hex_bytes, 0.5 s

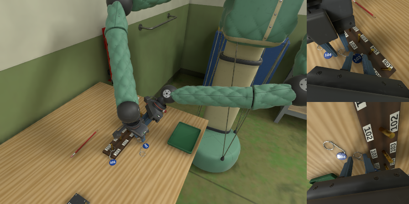R -50 621 509, 17 97 20, -79 1 62, 31. L -46 603 573, -63 72 -28, -26 14 96, 29. Camera 640, 1 62 78, 100 -2 0

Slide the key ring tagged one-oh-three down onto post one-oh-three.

81080A83E8057F380DD998038107F8800800800C65
